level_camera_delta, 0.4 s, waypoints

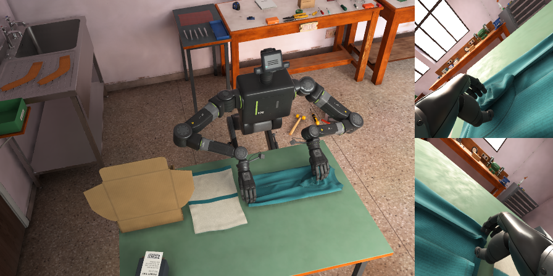R 97 1473 1126, 4 98 -21, 17 -22 -96, 37, tips 15 21 125, 21 73 125, 4 73 125, -13 73 121, -27 74 109. L 438 1467 1235, 6 95 -32, -17 32 93, 41, tips 15 -19 124, 21 -75 125, 4 -74 125, -13 -75 122, -27 -77 109. Base. Camera 1499, -6 68 73, 100 8 0

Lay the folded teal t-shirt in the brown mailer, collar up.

R498464511512500502499t500501500i500499500m500499500r500500500l500500500 L508466514516500503499t500499500i500500500m501499499r500500500l500500500 B500500500
